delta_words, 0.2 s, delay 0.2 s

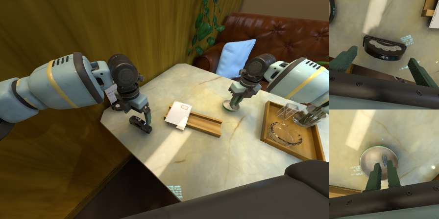R 364 410 404, 0 100 0, 100 0 9, 14. L -117 367 287, 0 100 0, 86 0 -51, 110. Base. Head -12 49. Camera 453, 0 75 66, 100 0 0

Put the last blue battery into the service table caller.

R down 18 away 2 tipaway 0 L right 1 down 44 near 1 tipaway 0 B500500500
